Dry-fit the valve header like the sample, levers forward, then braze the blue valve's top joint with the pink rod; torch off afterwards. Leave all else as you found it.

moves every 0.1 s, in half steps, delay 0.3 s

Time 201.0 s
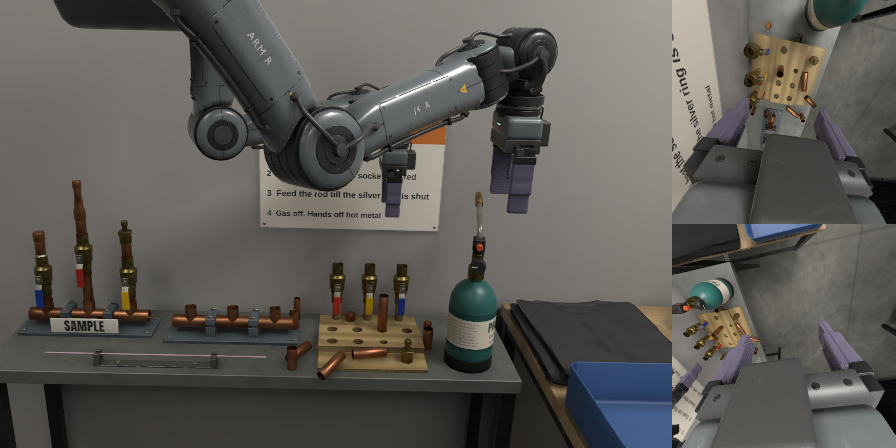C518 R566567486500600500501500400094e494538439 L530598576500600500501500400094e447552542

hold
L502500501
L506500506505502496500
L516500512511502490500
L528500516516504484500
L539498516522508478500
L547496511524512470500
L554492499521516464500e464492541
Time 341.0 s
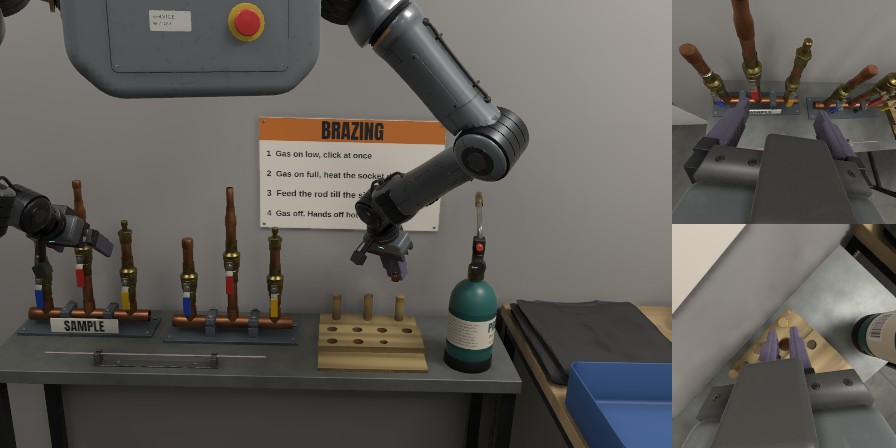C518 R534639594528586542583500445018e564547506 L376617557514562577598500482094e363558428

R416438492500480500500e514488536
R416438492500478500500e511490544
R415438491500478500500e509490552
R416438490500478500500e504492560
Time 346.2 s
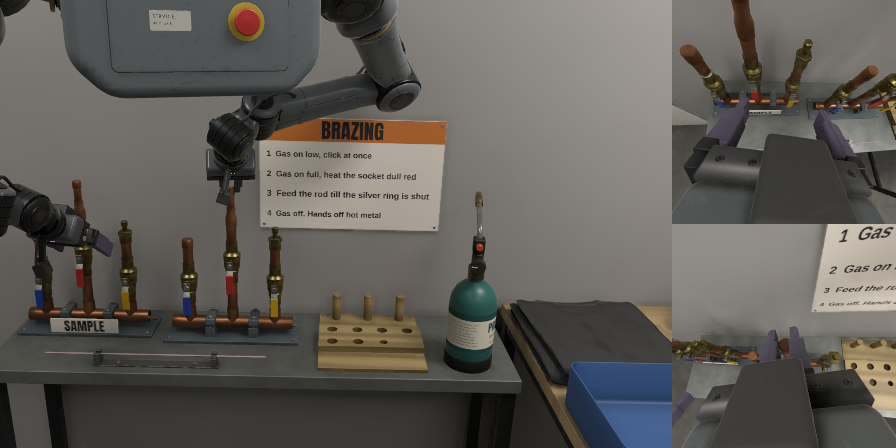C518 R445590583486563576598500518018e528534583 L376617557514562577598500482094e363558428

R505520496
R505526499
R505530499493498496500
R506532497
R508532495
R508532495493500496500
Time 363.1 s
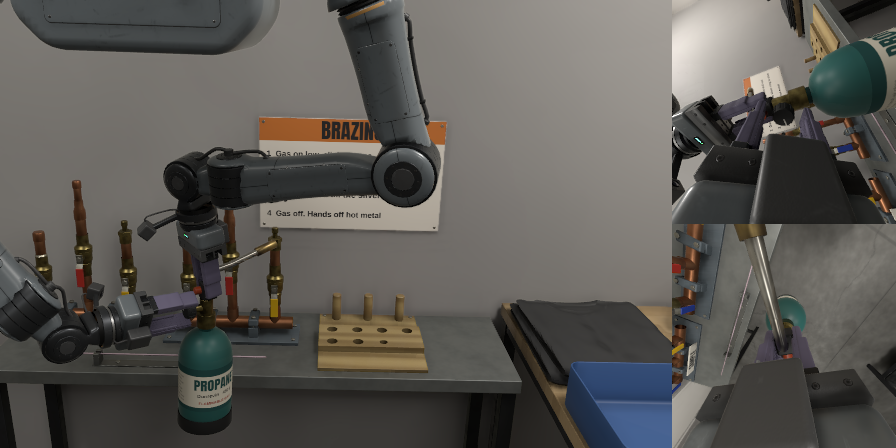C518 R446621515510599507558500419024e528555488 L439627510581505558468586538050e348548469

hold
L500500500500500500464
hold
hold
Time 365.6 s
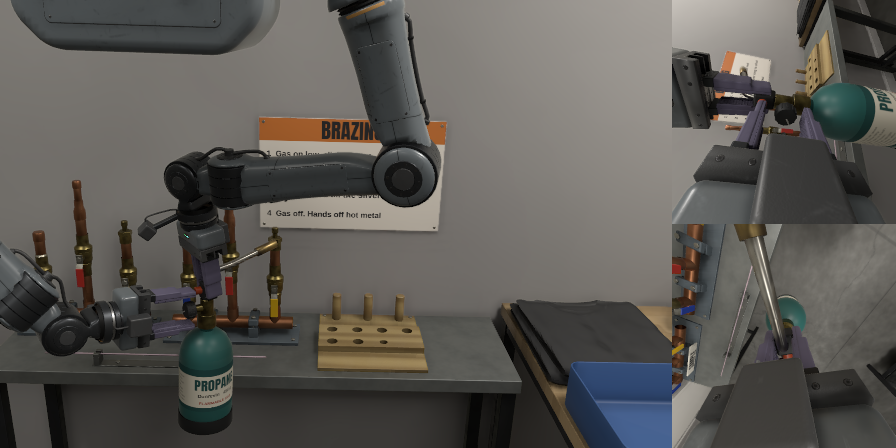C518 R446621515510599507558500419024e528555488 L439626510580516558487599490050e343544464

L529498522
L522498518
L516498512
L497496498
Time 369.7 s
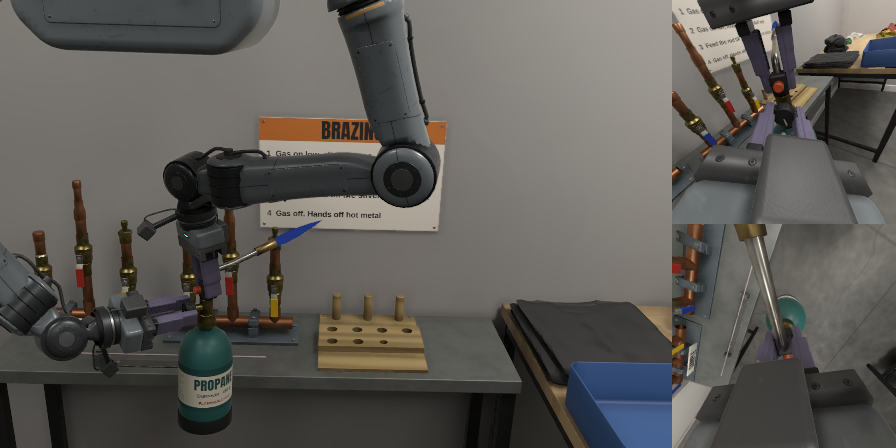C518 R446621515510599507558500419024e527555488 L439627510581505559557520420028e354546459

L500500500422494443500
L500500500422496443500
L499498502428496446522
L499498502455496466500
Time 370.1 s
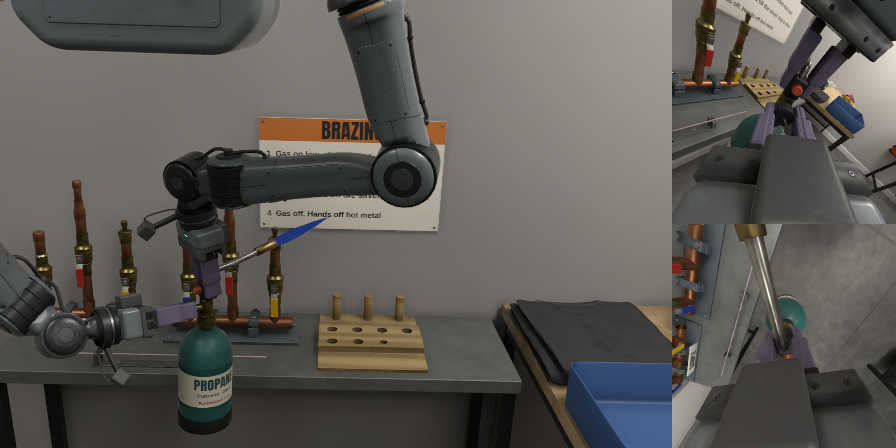C518 R446621515510599507558500419024e528555488 L439627510581505559552448432028e358546457

hold
L500500500499500497500
hold
hold
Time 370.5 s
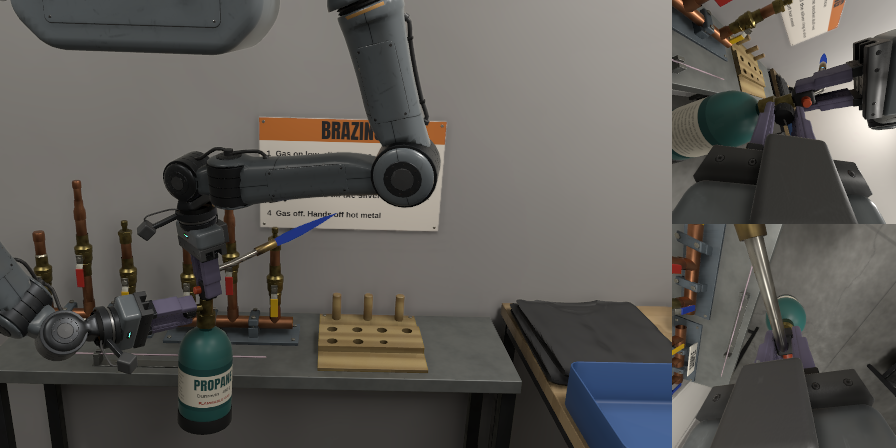C518 R446621515510599507558500419024e528555488 L439627510581505559532412464041e361546456

hold
hold
hold
L482498487
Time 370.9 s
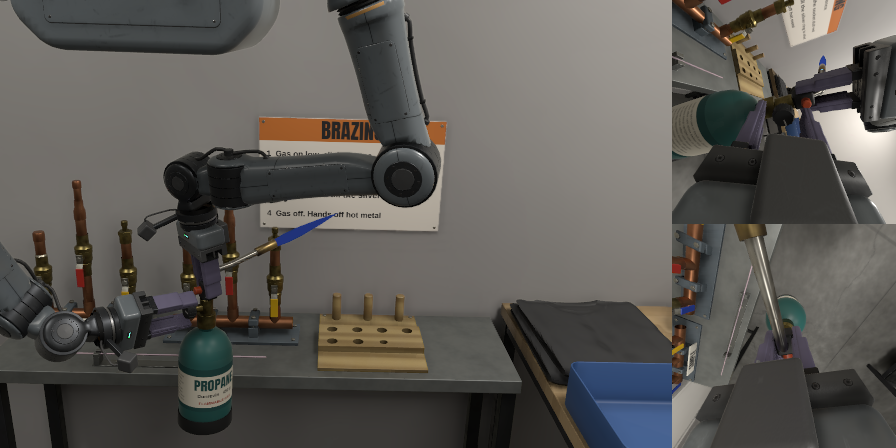C518 R446621515510599507558500419024e528555488 L439627510581504559531412464050e361547456

L465500477497500501500
L460508488485498498500
L466516510473494498500e508490479
L474522524467492497500
L477524528463492497500
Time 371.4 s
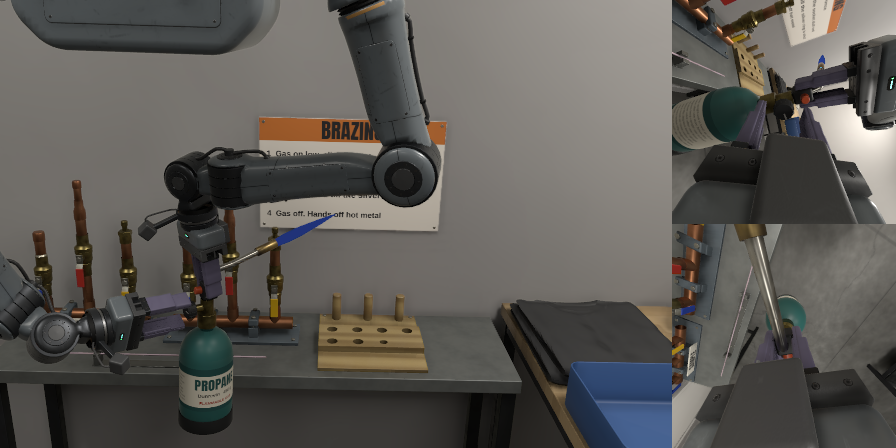C518 R446621515510599507558500419024e528555488 L434627507581506558531411466050e358545454

L479524532463492497500
L482524531464492498500
L485524529464492498500
L487524530463492497500
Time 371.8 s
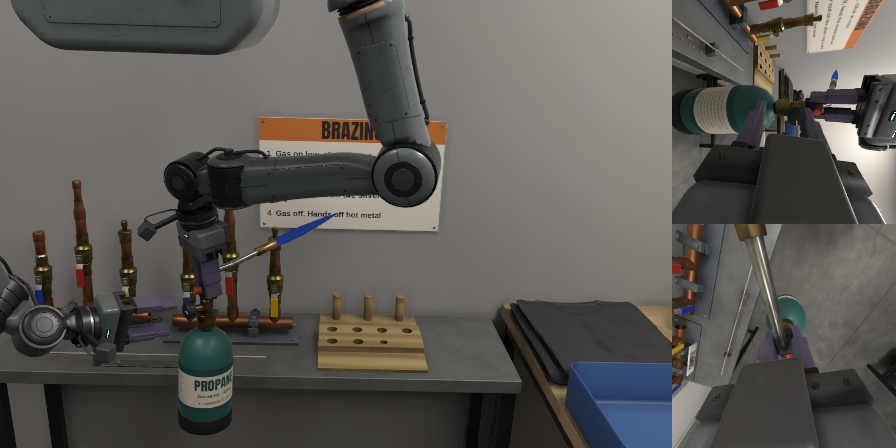C518 R446621515510599507558500419024e528555488 L428632512578520560530405492050e362543450

L492524530463492497500
L493526531464492498474
L497526528464492498500
L502526529464492495500
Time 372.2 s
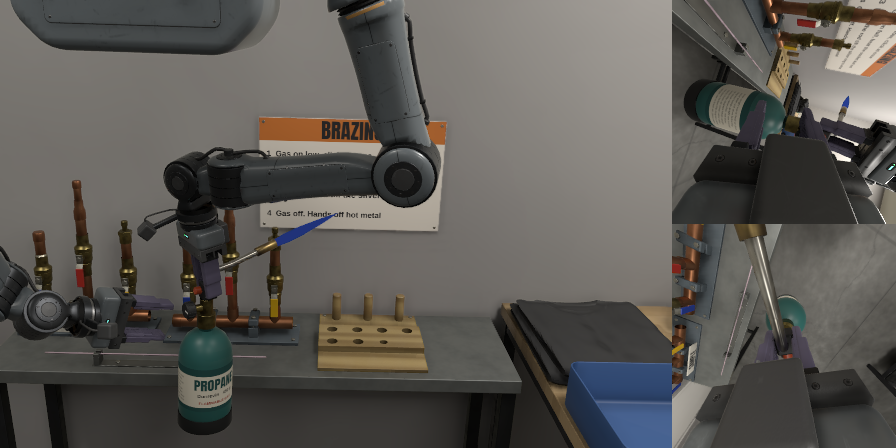C518 R446621515510599507558500419024e528555488 L425637519575534556527406521050e366543450

L504526528464492495500
L507526527464492498500
L507528527464492498500
L510528527464492498500
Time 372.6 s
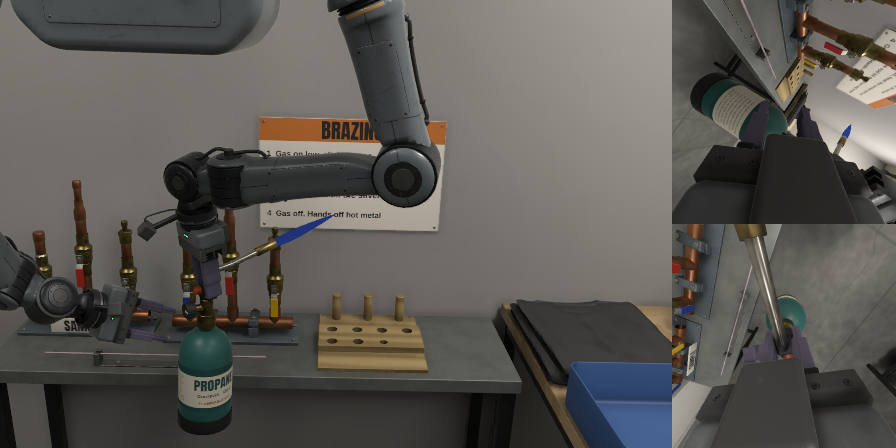C518 R446621515510599507558500419024e528555488 L425643525573547550522415548027e369546453

L512526528463492497500
L513526526463492497500
L510526527464494498500
L511526525464494498500
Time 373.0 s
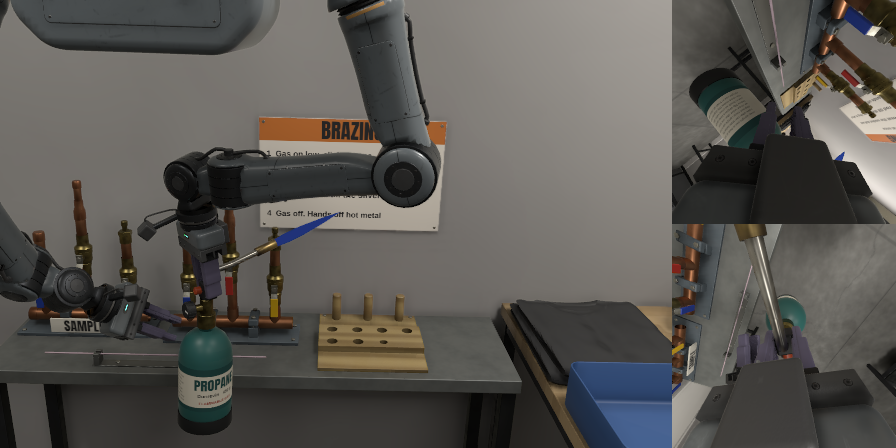C518 R446621515510599507558500419024e528555488 L427649531572558539516432571024e373550460

L513526526463492497500
L513524526463492497500
L513524526464492498500
L511524525464494498500
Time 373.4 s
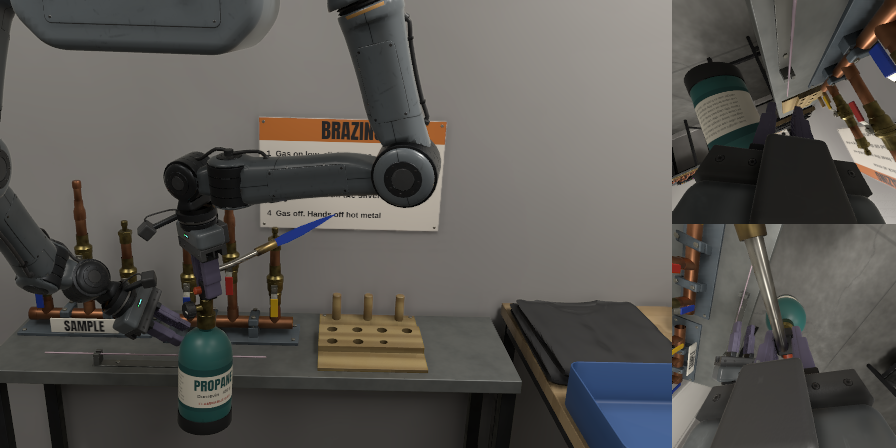C518 R446621515510599507558500419024e528555488 L429655537571565526510454588024e375555471

L511524525463494497500
L510522527465492496500
L508518521473494498500
L506512513480496498500
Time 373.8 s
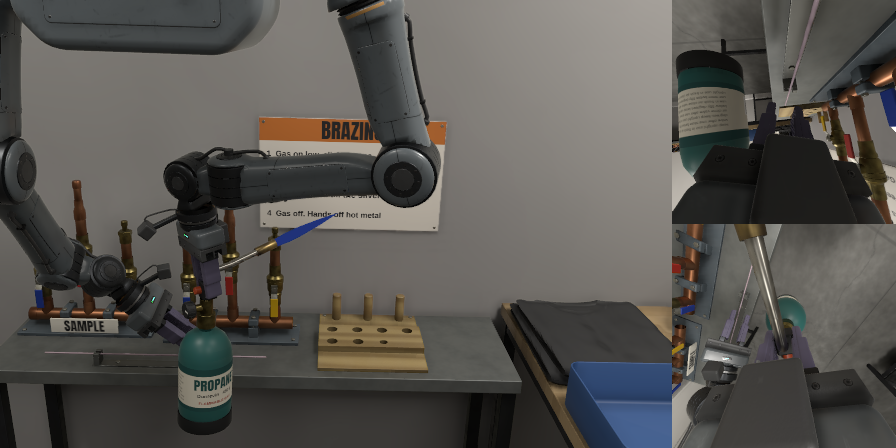C518 R446621515510599507558500419024e528555488 L432661542572569511504481598024e377559486

L503506506489498498500
hold
hold
hold
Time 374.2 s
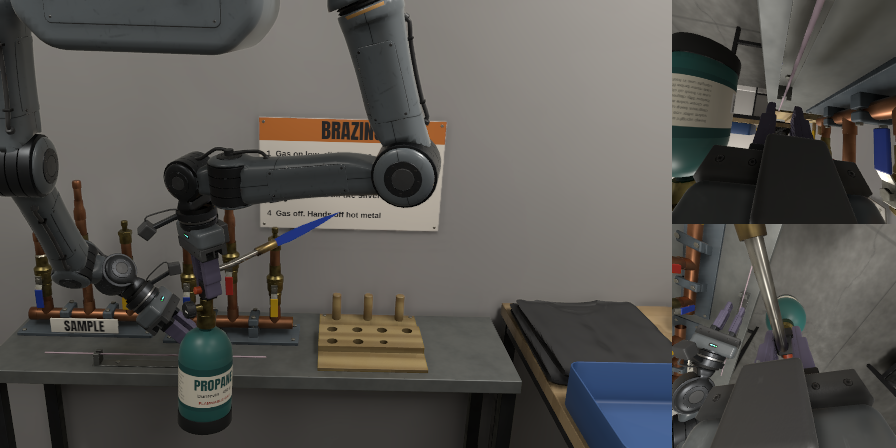C518 R446621515510599507558500419024e528555488 L434664546573568501499499600024e378560498

L499516497
L499532497
L501536498
L500534500
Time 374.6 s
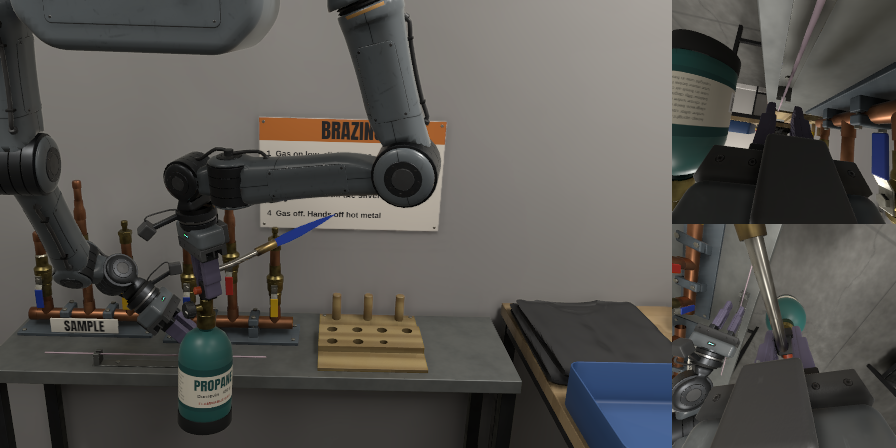C518 R446621515510599507558500419024e528555488 L434665546573568501499500600024e378560499

L500520500
hold
hold
L501500498499500502476
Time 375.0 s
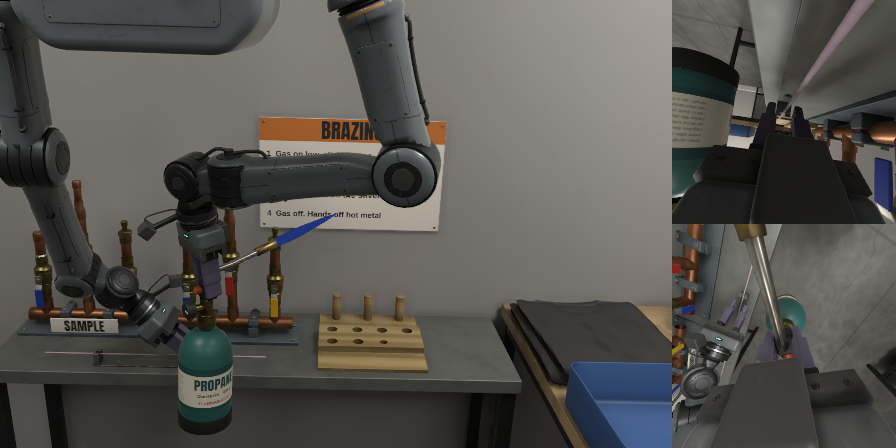C518 R446621515510599507558500419024e528555488 L434672546573568501499500600024e378559511

hold
hold
hold
hold
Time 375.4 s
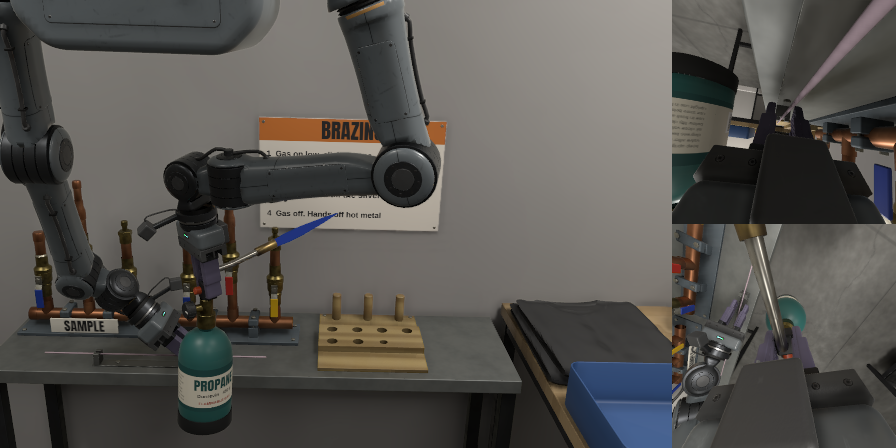C518 R446621515510599507558500419024e528555488 L434672546573569500499500600024e379559510

hold
hold
hold
R495500497499494502500 L497478501
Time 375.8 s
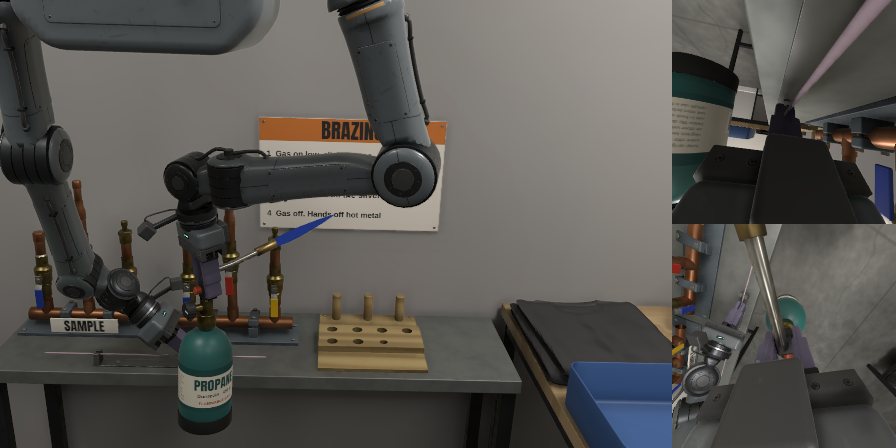C518 R446621515510599507558500419024e528555488 L434672546573569500499500600002e379559510

R491506495497488501500 L492456502502498501500
R486512489497484501500 L469446498503492502500
R483518490496480502500 L448438502506488506500
R478524490496474502500 L430434505508486510500
R476528486496468502500 L423432505511482509500
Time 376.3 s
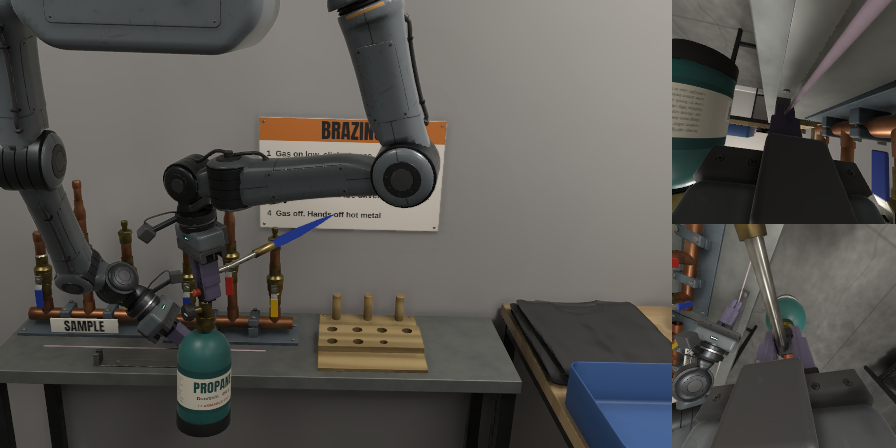C518 R445623514509599507563499422024e526556488 L432666546572569502498499600002e378560495

R473530486495464501500 L416430509511480509500
R471530485495464501500 L416432513510480511500
R471530485495464504500 L417434523510480511500
R474530485495466504500 L418436533512480512500
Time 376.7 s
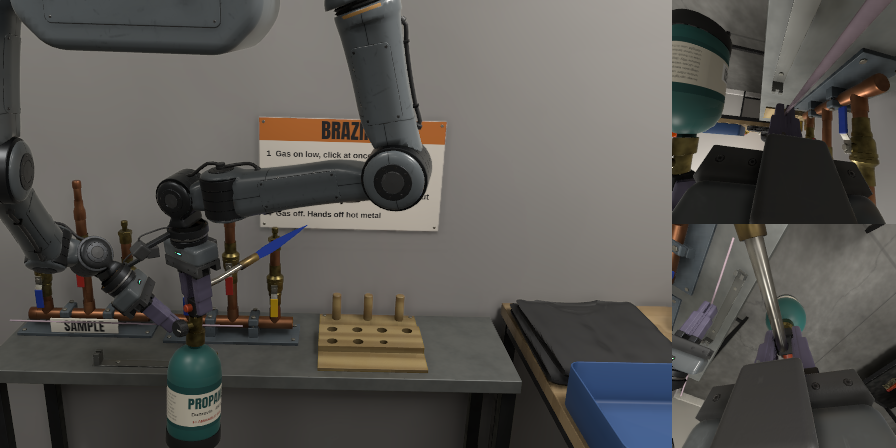C518 R440630512506600506579499438024e522557486 L417651547566573515486492599002e375556474

R474532485495466501500 L420438546512480512500
R474532485495464501500 L422442554510480511500
R473530486494464503500 L437454551509482508500
R473530486495466501500 L457468542508488507500
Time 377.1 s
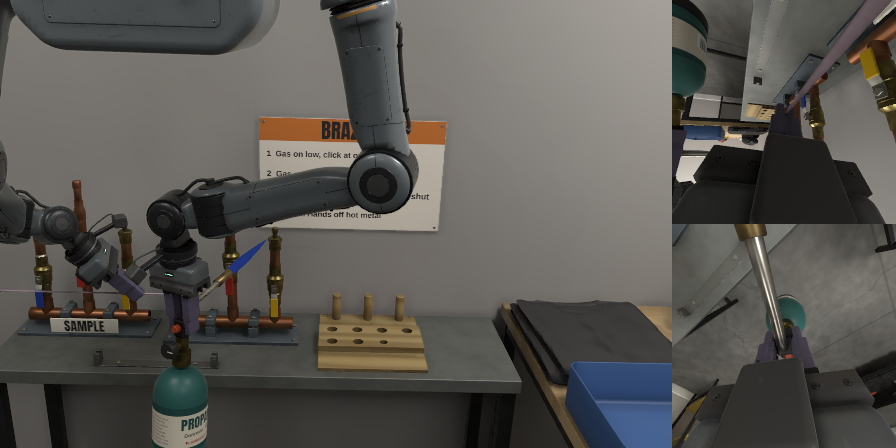C518 R434639508503600504592499462024e516558487 L399636553556577531473482595002e373552464

R474528496495466501500 L476482525504492505500
R475522515494468503500e462502522
R480510542495478501500e466500526
R489500563498486499500e470500524
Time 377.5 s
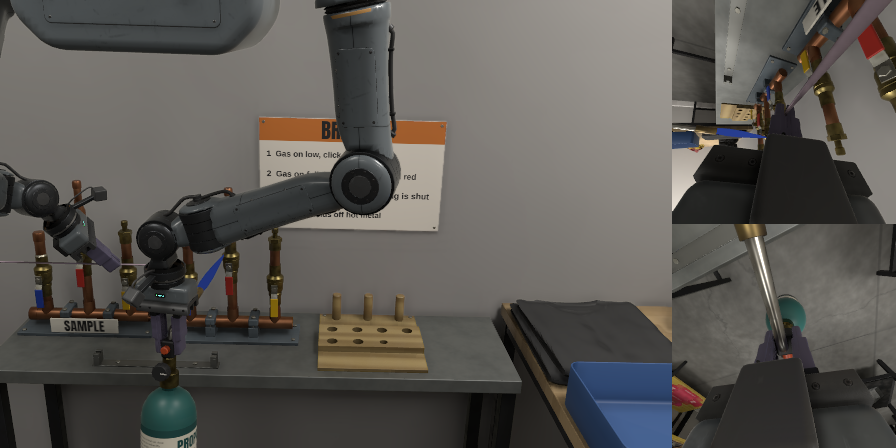C518 R428648505501600501599499489024e509559489 L387627563548578541463475590002e372553465

R492492572e476500521
R493486570499498502500e481498517
R497486556e484498511
R497488540e488500509
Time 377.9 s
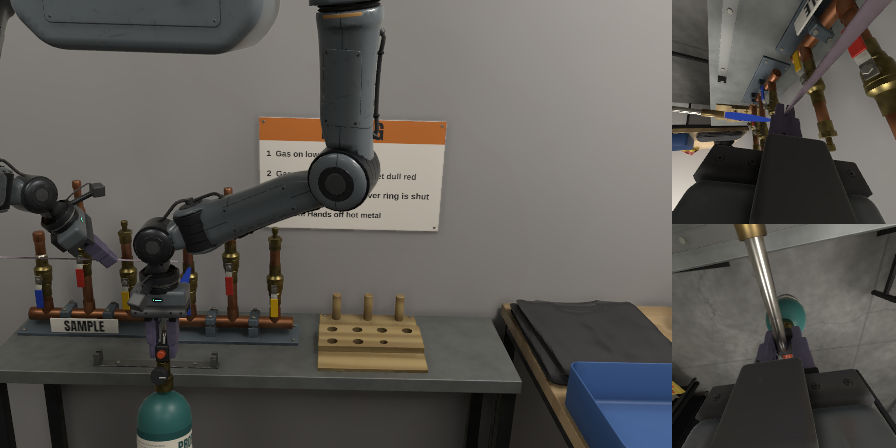C518 R424651515501600499600500504024e503559496 L386627563547578542463474589002e372552464

R498492522e491500504
R499492509e494500499
Re496500495
hold
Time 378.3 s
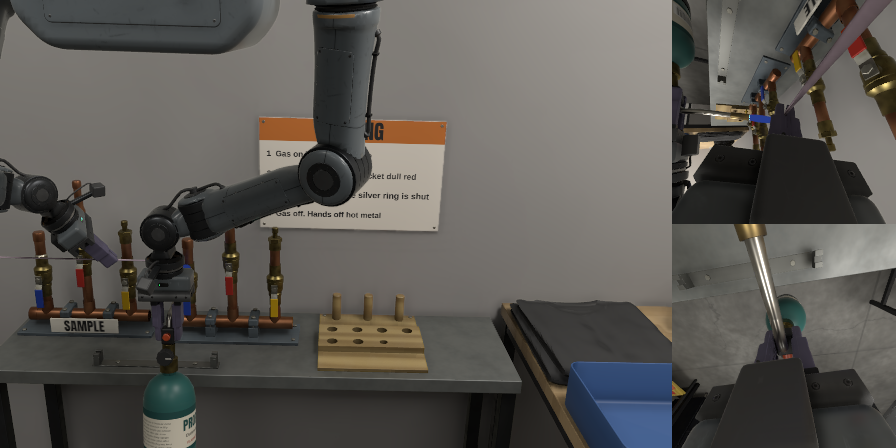C518 R424649527500600499600500505024e500559498 L386627563547578542463474589002e372552464

hold
R500494500496500500500 L502498504
L509494505
L512496507
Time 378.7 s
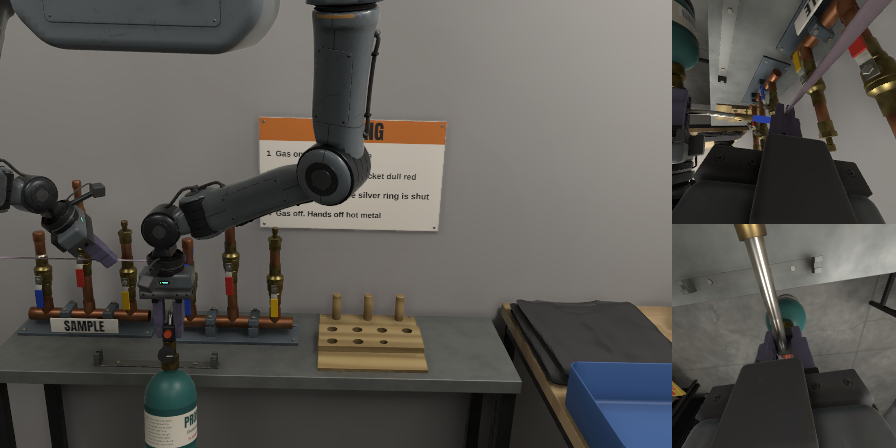C518 R424649527500600499600500505024e500559498 L386627563547578542463474589002e372552465

L512500507
L509502505
L503504502
L500506500
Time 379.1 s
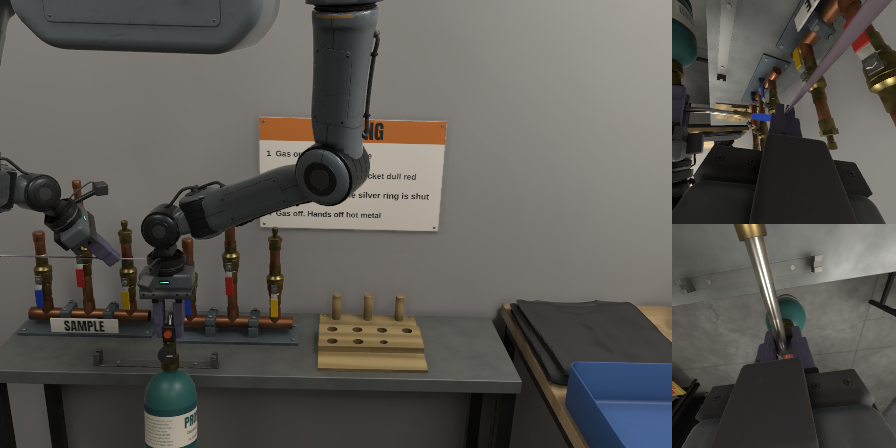C518 R424649527500600498600500505024e500559498 L388626564547578542463475589002e373553465

L500508500
hold
hold
L499502502
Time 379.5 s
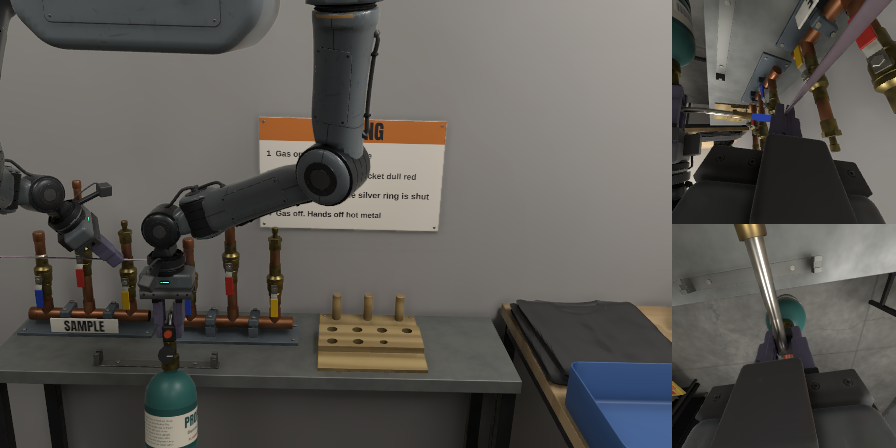C518 R424649527500600498600500505024e500559498 L389628564547578542463475589002e373553465

hold
hold
hold
hold
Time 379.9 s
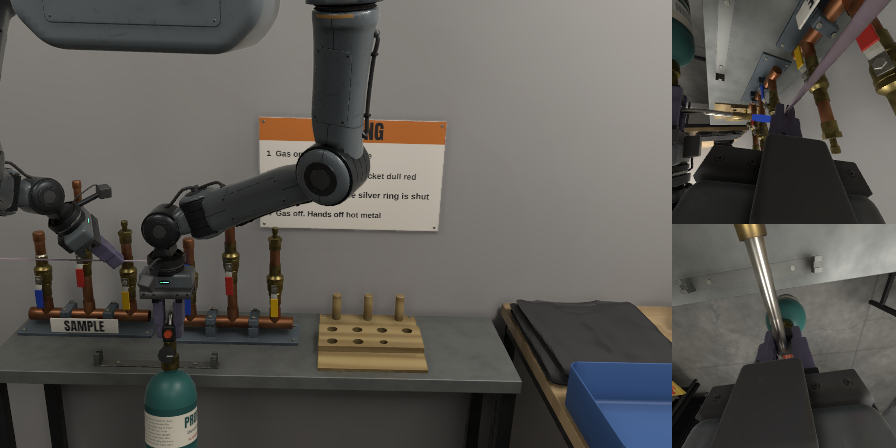C518 R424649527500600498600500505024e500559498 L389628565548577542463474589002e373553466

hold
hold
hold
hold
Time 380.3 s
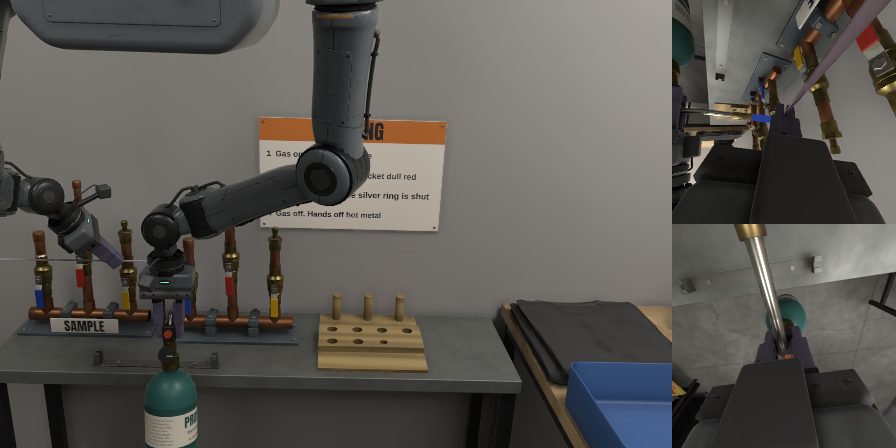C518 R424649527500600498600500505024e500559498 L389628565548577542463474589002e373553466

hold
hold
hold
hold
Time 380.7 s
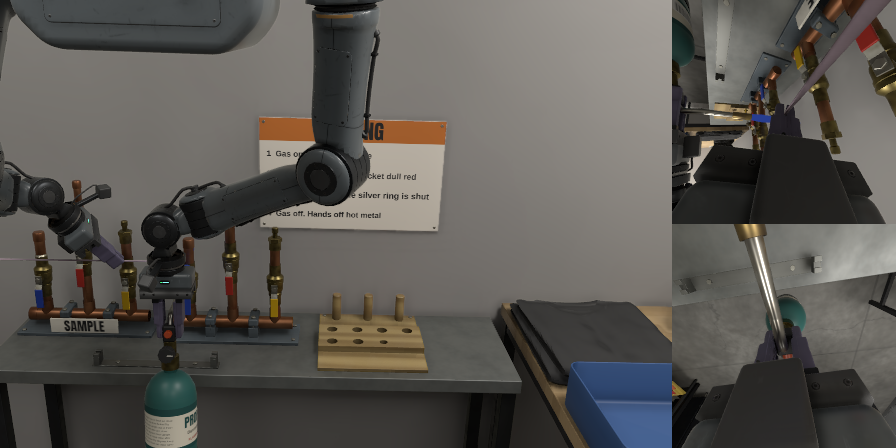C518 R424649527500600498600500505024e500559498 L389628565548577542463474589002e373553466

hold
hold
hold
hold
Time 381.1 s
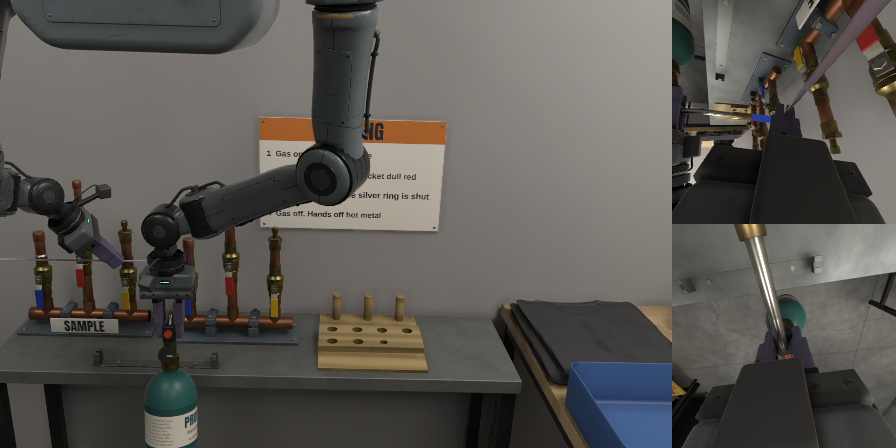C518 R424649527500600498600500505024e500559498 L389628565548577542462474589002e373553466

hold
hold
hold
hold
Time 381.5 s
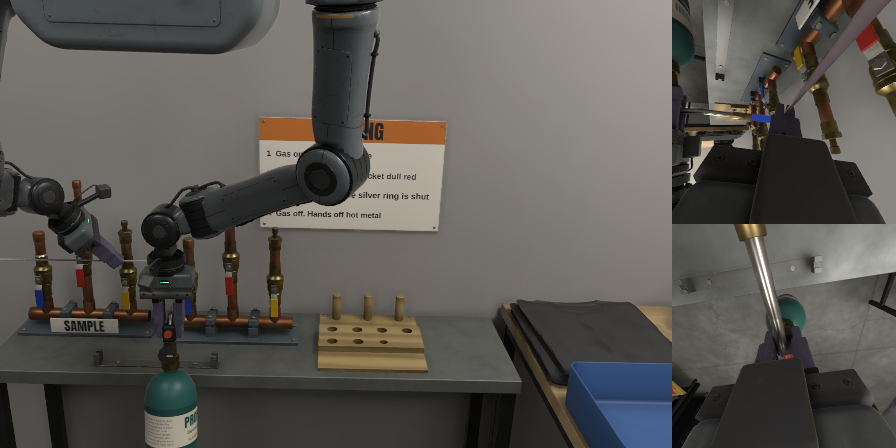C518 R424649527500600498600500505024e500559498 L389628565548577542462474589002e373553466

hold
hold
hold
hold
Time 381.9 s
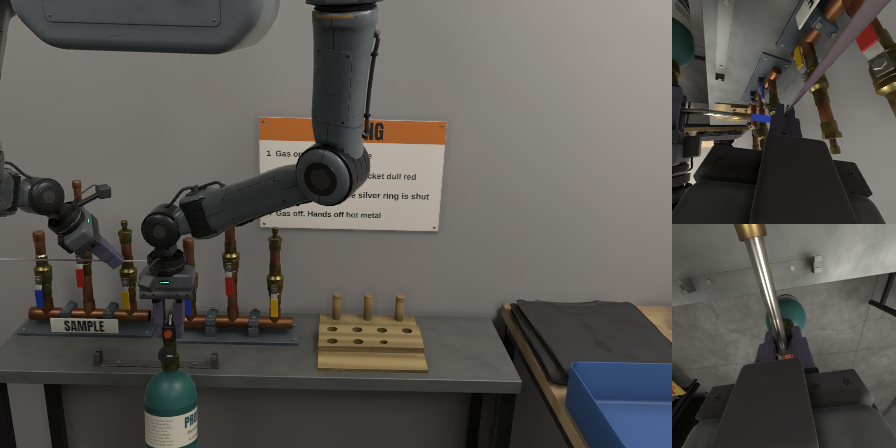C518 R424649527500600498600500505024e500559498 L389628565548577542462474589002e373553466

hold
hold
hold
hold
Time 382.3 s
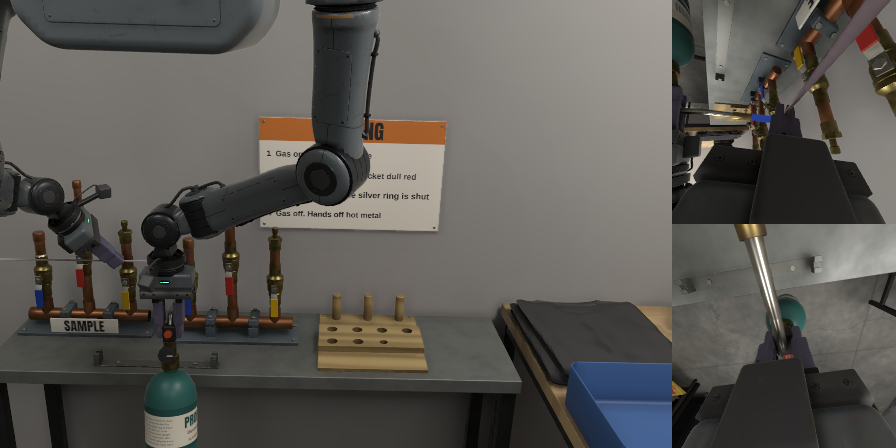C518 R424649527500600498600500505024e500559498 L389628565548577542462474589002e373553466

hold
hold
hold
hold
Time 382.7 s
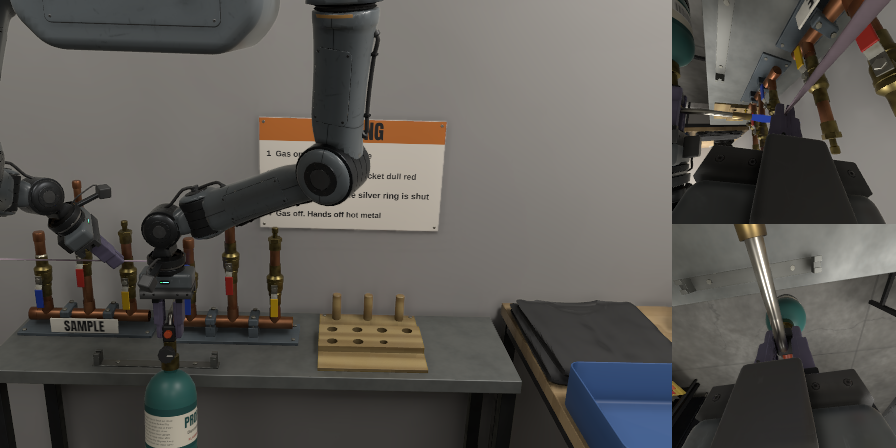C518 R424649527500600498600500505024e500559498 L389628565548577542462474589002e373553466

hold
hold
hold
hold
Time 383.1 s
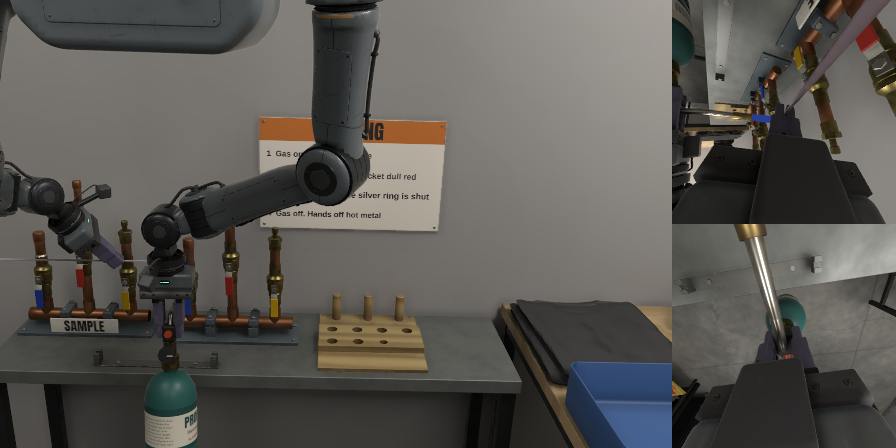C518 R424649527500600498600500505024e500559498 L389628565548577542462474589002e373553466

hold
hold
hold
hold
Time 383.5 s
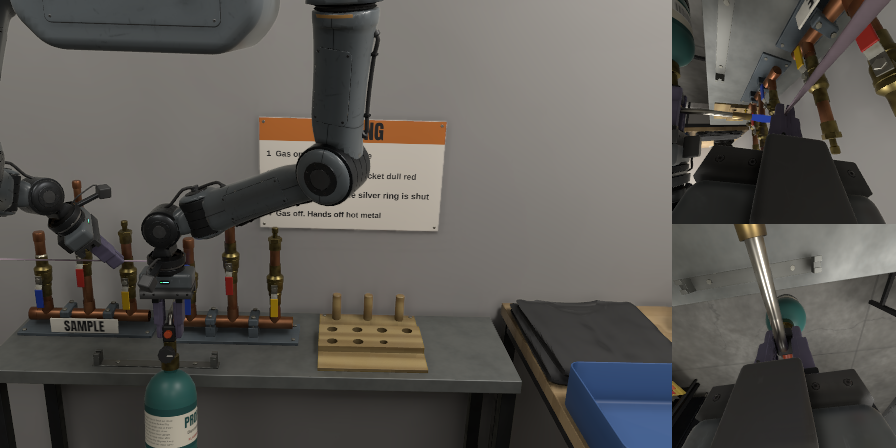C518 R424649527500600498600500505024e500559498 L389628565548577542462474589002e373553466

hold
hold
hold
hold
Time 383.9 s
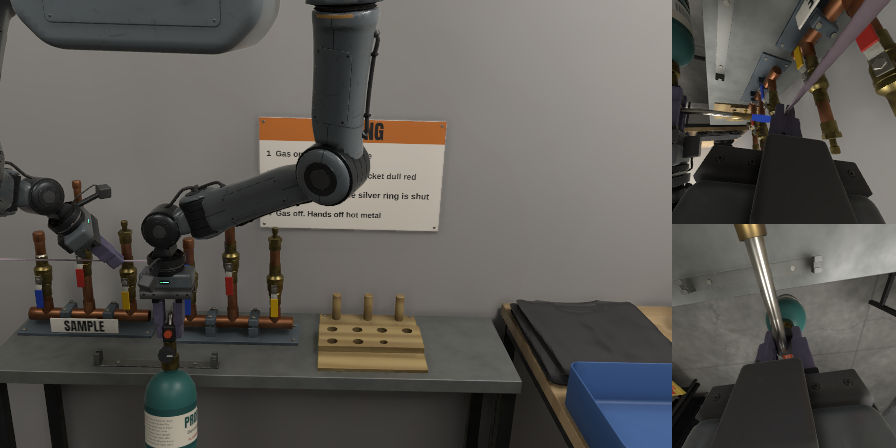C518 R424649527500600498600500505024e500559498 L389628565548577542462474589002e373553466

hold
hold
hold
hold
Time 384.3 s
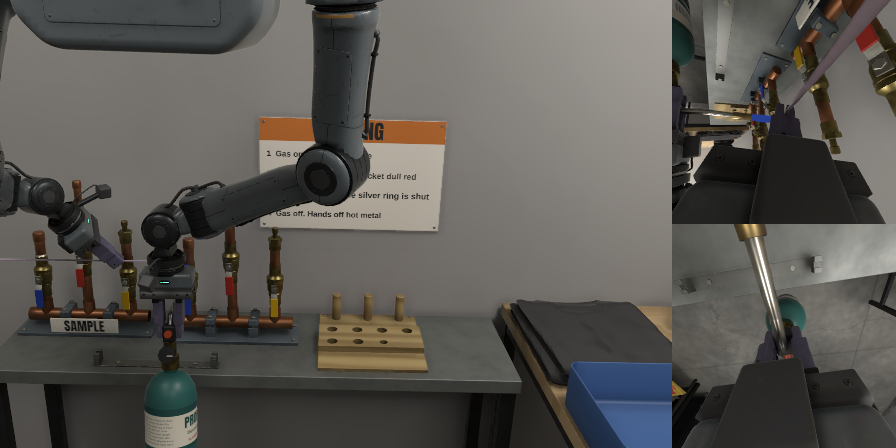C518 R424649527500600498600500505024e500559498 L389628565548577542462474589002e373553466

hold
hold
hold
hold
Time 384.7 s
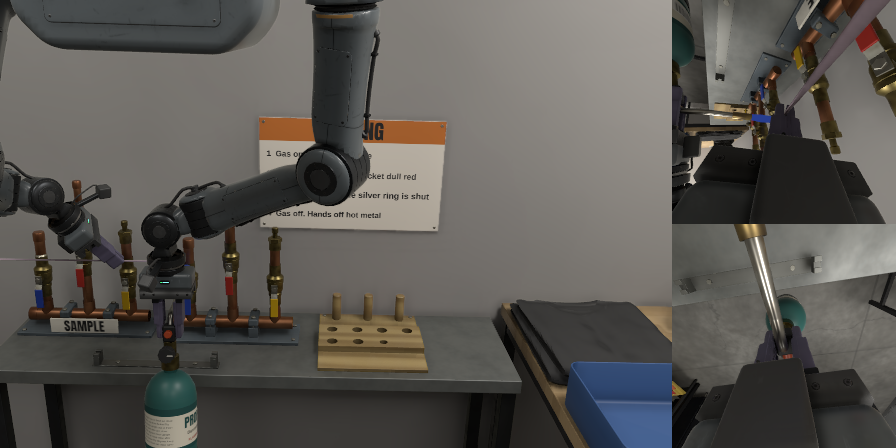C518 R424649527500600498600500505024e500559498 L389628565548577542462474589002e373553466

hold
hold
hold
hold
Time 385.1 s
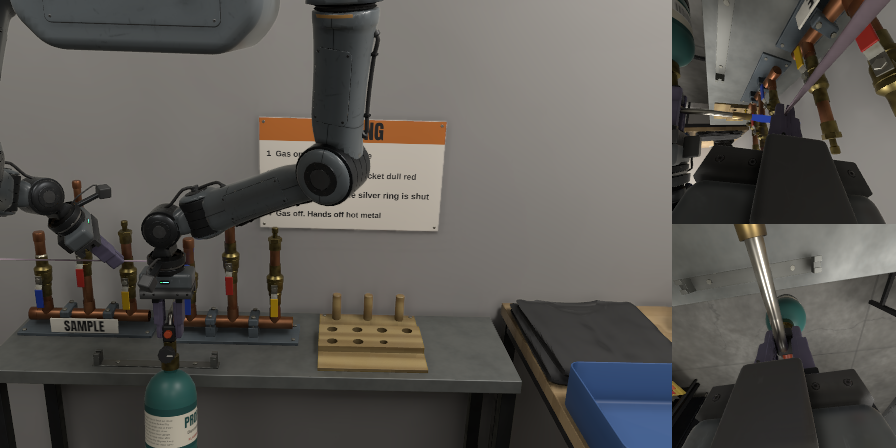C518 R424649527500600498600500505024e500559498 L389628565548577542462474589002e373553466

hold
hold
hold
hold
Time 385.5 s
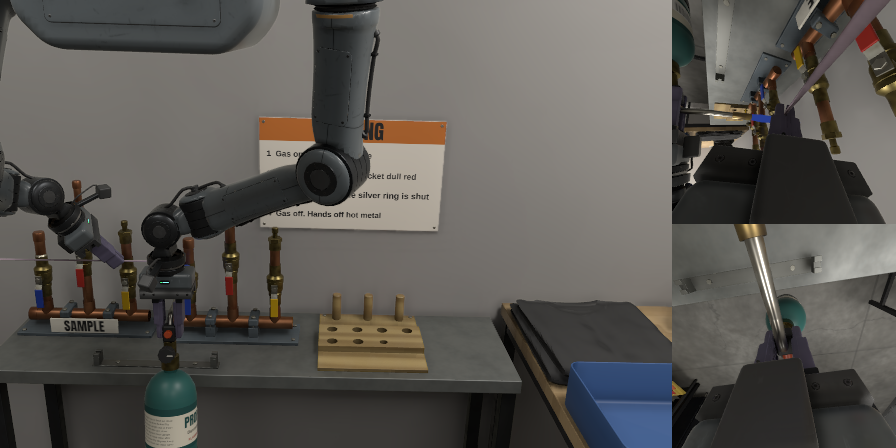C518 R424649527500600498600500505024e500559498 L389628565548577542462474589002e373553466

hold
hold
hold
hold
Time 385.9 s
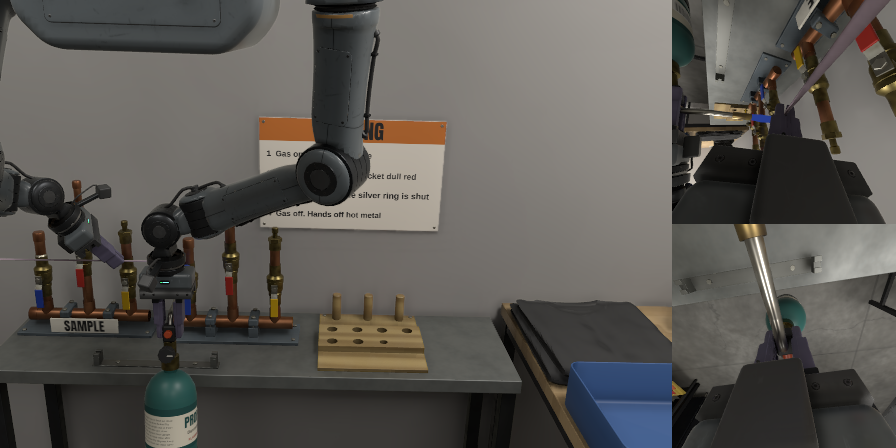C518 R424649527500600498600500505024e500559498 L389628565548577542462474589002e373553466

hold
hold
hold
hold
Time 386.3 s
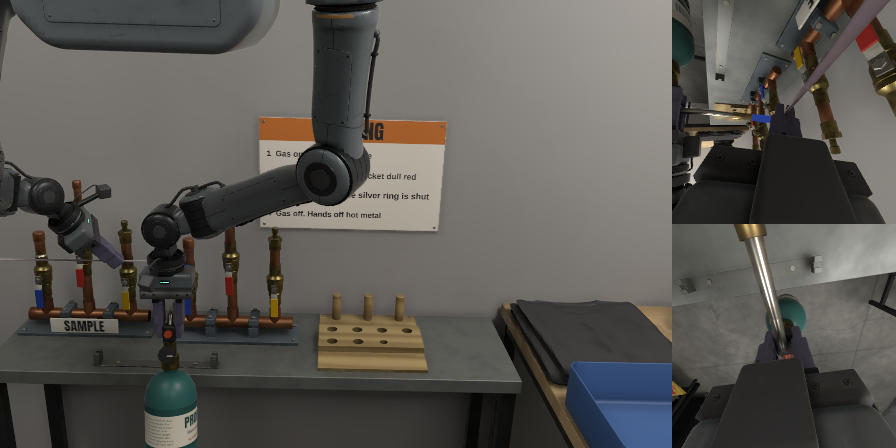C518 R424649527500600498600500505024e500559498 L389628565548577542462474589002e373553466

hold
hold
hold
hold
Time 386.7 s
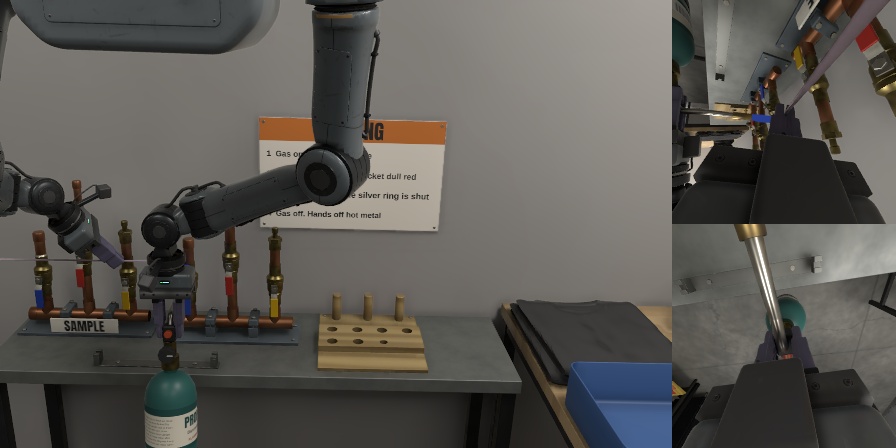C518 R424649527500600498600500505024e500559498 L389628565548577542462474589002e373553466

hold
hold
hold
hold
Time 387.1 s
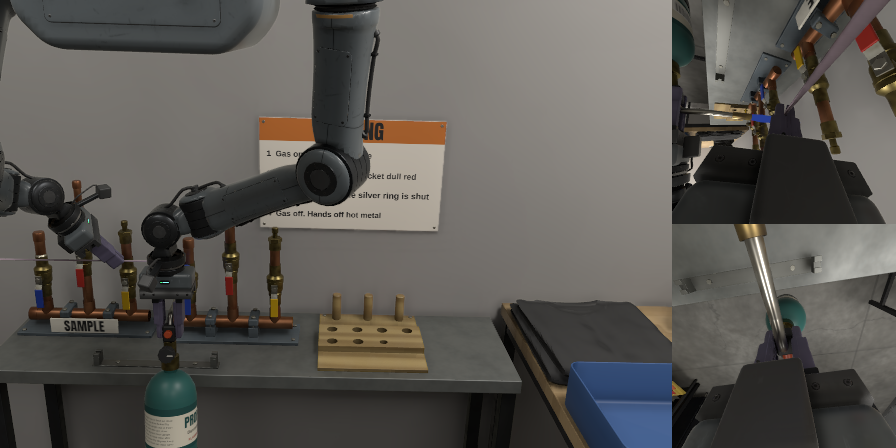C518 R424649527500600498600500505024e500559498 L389628565548577542462474589002e373553466

hold
hold
hold
hold
